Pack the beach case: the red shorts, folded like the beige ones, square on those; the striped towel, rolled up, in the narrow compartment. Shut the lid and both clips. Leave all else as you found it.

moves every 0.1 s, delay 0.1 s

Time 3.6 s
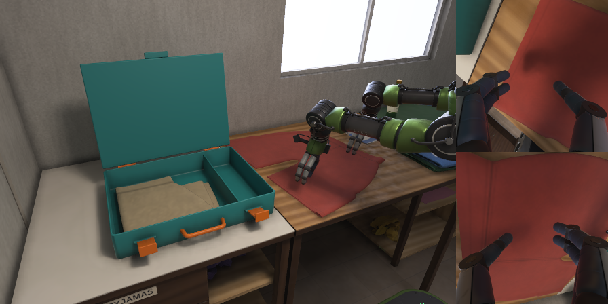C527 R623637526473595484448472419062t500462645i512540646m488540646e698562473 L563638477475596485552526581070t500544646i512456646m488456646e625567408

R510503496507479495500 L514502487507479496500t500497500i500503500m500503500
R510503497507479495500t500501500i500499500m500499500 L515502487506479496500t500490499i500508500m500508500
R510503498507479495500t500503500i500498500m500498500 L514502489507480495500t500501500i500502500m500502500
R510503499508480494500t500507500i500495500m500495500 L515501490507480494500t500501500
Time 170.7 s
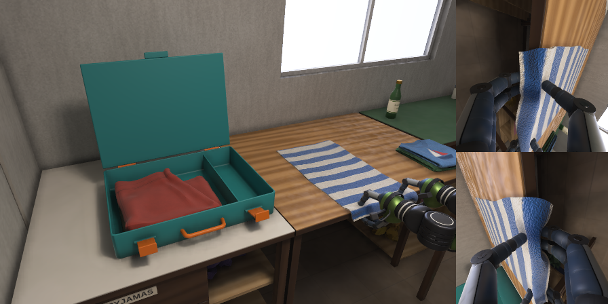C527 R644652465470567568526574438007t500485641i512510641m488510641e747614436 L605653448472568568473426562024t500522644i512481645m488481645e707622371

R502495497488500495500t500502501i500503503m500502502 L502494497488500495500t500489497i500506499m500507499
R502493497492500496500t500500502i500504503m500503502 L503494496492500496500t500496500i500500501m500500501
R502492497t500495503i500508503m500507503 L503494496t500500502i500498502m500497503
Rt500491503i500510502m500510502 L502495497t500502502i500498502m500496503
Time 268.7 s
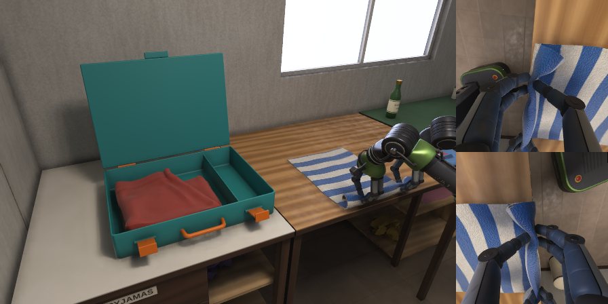C527 R642641467499600503540503408005t500490643i512512646m488512646e734607447 L603641451501600500460501592004t500510643i512489646m488489646e677617390

Lt500500501i500501499m500502499
Rt500502500i500496499m500495498 Lt500501501i500501500
Ri500497499 Lt500501501m500501500
Rt500501500 Li500500501
R501499500i500497499m500496498 L501499500
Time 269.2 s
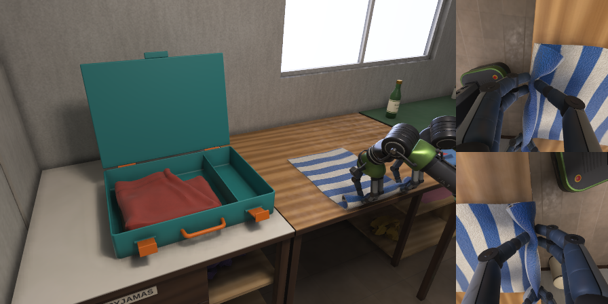C527 R642641467499600503539503408007t500489644i512512646m488512647e734607447 L603641451501600500460501592006t500512645i512489647m488490646e677617390

Rt500500501i500498500m500497499
hold
Ri500499499
Ri500499499
Rt500501500m500498500
R501500501498500499500t500499500i500499500 L501499500498500500500
R501500501495500498500 L501499501495500498500
R500500502491500496500 L500500502491500497500
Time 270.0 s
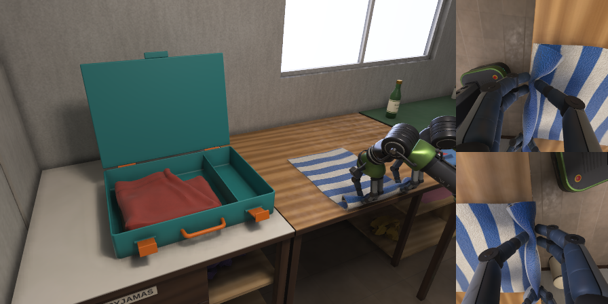C527 R642641467499600501539501408009t500486645i512513646m488512647e733606447 L603641451501600498460502592006t500512645i512489647m488490646e676617391

R499500503486500494500m500499499 L499500503487500495500
R499501504483500493500 L500501502484500493500
R500501504481500493500 L500501503483500493500
R500501503481500492500 L500501503482500493500
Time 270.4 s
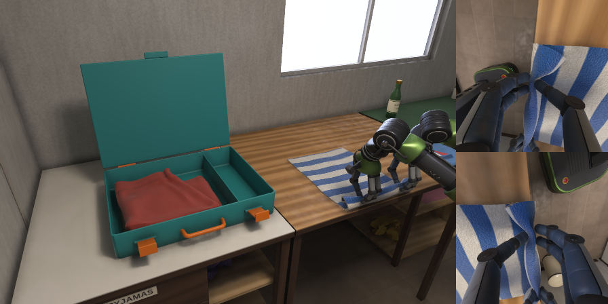C527 R642642468506599488539487409009t500486645i512513647m488512647e730604451 L603641451506599485461516591006t500512645i512489647m488490646e672614395

R500501503481500492500i500499500m500499500 L500501502482500493500
R500501503481500492500i500501500m500501500 L500501502482500493500
R501502503481500493500 L500502502483500493500t500501500
R501503502481500493500t500500501 L500503502482500493500
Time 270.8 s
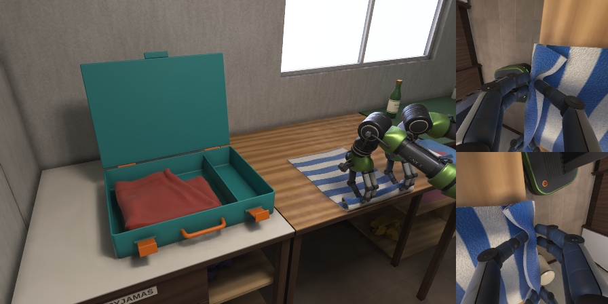C527 R642642468515593465536462415010t500486645i512513647m488513647e724598457 L603642451515592464464539585006t500512645i512489647m488490646e665609404

R501505502481500492500 L501504502482500492500
R501504502485500494500t500498501i500502500m500502500 L501504501485500493500m500499500
R501503501491500496500t500497500 L501502501491500496500t500502501i500499500m500498500
R501501500t500496499i500503499m500503499 L501501501t500504501i500496500m500495500
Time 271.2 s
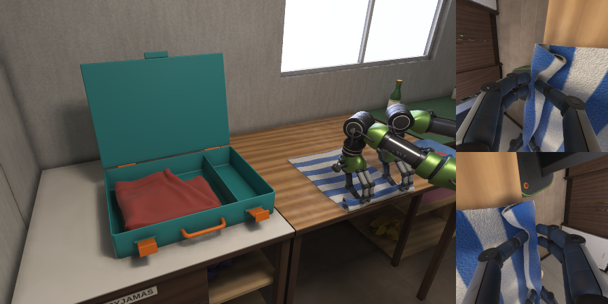C527 R641644469524581446532441426012t500485646i512514647m488514647e718591463 L603644452524581446468559574006t500513645i512488647m488489647e659602412

Rt500496500i500501500 Lt500505501i500495500m500495500
R501499500t500496500i500501500m500502500 Lt500506500i500496500m500496500
R501500501501500501500t500499500i500501500 L501499501501500501500t500505500
Rt500501500 L500500501t500505500
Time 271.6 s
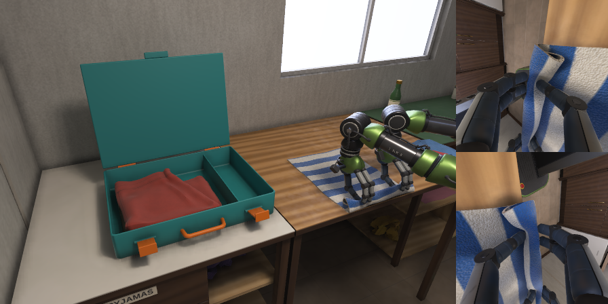C527 R641644469525579443531438428019t500481646i512517647m488517646e717590464 L603644452525579443469562572015t500516645i512484647m488484647e658601413

Lm500499500
Lt500504501
hold
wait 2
R501499499503500501500 L501500500503500501500
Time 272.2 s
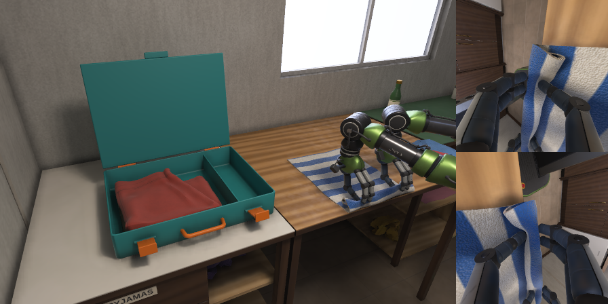C527 R641644469524579444532439427019t500482646i512517646m488518647e717590464 L602644452524579444469561573018t500518645i512483647m488483647e658601413

R502499499507500503500t500499500i500501500 L502500499507500503500t500504502i500499500m500499500
R502499498512500505500 L502500498512500505500
R503499497515500507500m500501500 L503500498515500507500t500505502i500498500
R503499497517500508500 L502499498518500508500
